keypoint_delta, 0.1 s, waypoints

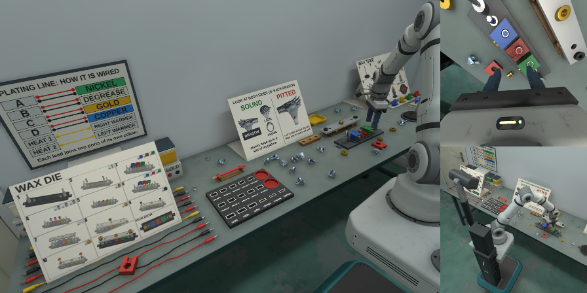R 676 576 1048, 0 100 1, 12 -1 99, 56. Base. Camera 670, -5 53 85, 100 9 0

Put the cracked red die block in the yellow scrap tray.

R486508507520500494477500506 B500500500
